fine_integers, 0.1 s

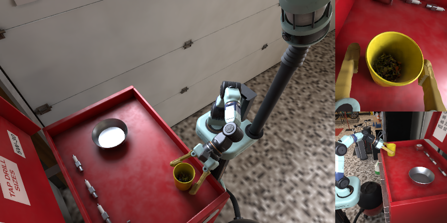R 434 181 1438, 84 -6 -54, -7 -100 0, 100. Camera 657 401 2181, -36 -51 -78, -81 59 0
43378,18067,143795,27281,-885,14891,10000

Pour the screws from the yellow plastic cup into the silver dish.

43391,18082,143817,27294,-875,14891,6000
